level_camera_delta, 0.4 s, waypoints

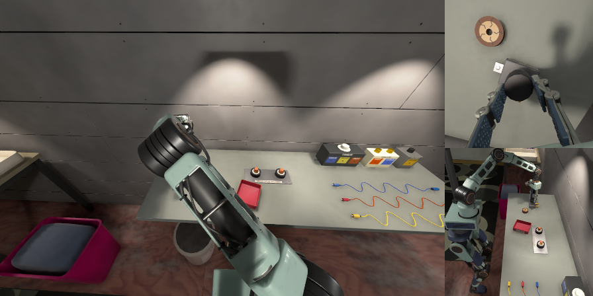R -172 599 543, 0 100 0, -84 0 -54, 49. Base. Camera 687, 0 65 76, 100 0 0

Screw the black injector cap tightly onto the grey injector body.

R500502499499502500518 B500500500
